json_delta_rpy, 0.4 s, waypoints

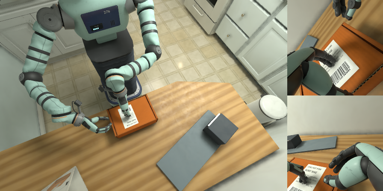R 593 -149 987, -8 83 -56, 100 8 -3, 15, tips 13 25 105, 18 53 105, 3 53 105. L 538 -53 940, -12 3 -99, -99 -2 12, 70, tips 13 -1 105, 18 -84 105, 4 -83 104. Base. Camera 791 -49 1662, -36 15 -92, 38 93 0

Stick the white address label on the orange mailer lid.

{"right": {"position": {"x": -2.7, "y": -5.3, "z": 1.2}, "rotation": {"roll": -0.1, "pitch": 0.0, "yaw": 0.0}, "grip": 0.29, "thumb": {"thumb_x": 0.0, "thumb_y": -5.5, "thumb_z": 0.0}, "index": {"index_x": 0.0, "index_y": 6.0, "index_z": 0.0}, "middle": {"middle_x": 0.0, "middle_y": 6.0, "middle_z": 0.0}}, "left": {"position": {"x": 0.2, "y": 0.5, "z": -2.1}, "rotation": {"roll": -0.2, "pitch": 0.4, "yaw": 0.0}, "grip": 0.81, "thumb": {"thumb_x": 0.2, "thumb_y": 0.3, "thumb_z": -0.2}, "index": {"index_x": -0.1, "index_y": 7.9, "index_z": 0.9}, "middle": {"middle_x": 0.0, "middle_y": 0.0, "middle_z": 1.3}}}
